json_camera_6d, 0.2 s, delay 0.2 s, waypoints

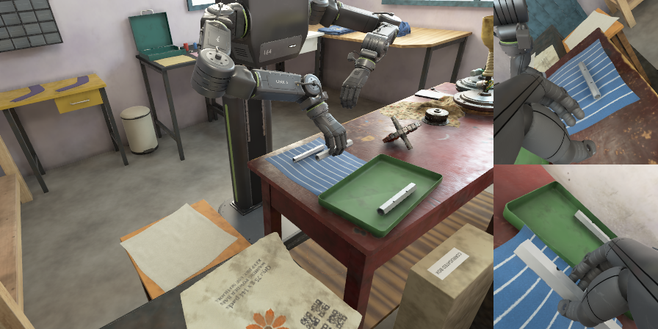R 267 -46 958, 12 83 54, 65 34 -68, 16, tips 13 26 104, 18 56 105, 3 54 105, -10 54 102, -23 52 92. L 354 -213 1089, 7 85 52, 75 -39 54, 26, tips 12 -20 105, 18 -58 105, 3 -59 105, -10 -59 102, -23 -61 92. Base. Camera 1305, -7 -85 -52
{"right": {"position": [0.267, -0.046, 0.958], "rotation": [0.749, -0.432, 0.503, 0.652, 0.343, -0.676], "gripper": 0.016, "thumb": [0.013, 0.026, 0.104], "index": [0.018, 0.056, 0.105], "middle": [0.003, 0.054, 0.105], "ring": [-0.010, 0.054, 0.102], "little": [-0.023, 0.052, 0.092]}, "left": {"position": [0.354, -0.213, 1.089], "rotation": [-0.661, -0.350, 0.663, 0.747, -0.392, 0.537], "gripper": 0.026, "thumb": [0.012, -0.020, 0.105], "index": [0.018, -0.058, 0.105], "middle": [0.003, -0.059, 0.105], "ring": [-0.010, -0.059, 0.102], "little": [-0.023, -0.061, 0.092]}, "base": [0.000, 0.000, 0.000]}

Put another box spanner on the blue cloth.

{"right": {"position": [0.228, -0.049, 1.025], "rotation": [0.768, -0.421, 0.483, 0.630, 0.361, -0.688], "gripper": 0.002, "thumb": [0.013, 0.034, 0.102], "index": [0.018, 0.051, 0.104], "middle": [0.003, 0.053, 0.105], "ring": [-0.010, 0.052, 0.101], "little": [-0.023, 0.053, 0.092]}, "left": {"position": [0.354, -0.213, 1.089], "rotation": [-0.668, -0.344, 0.660, 0.741, -0.394, 0.544], "gripper": 0.026, "thumb": [0.012, -0.020, 0.104], "index": [0.018, -0.059, 0.105], "middle": [0.003, -0.059, 0.105], "ring": [-0.010, -0.060, 0.102], "little": [-0.023, -0.061, 0.092]}, "base": [0.000, 0.000, 0.000]}
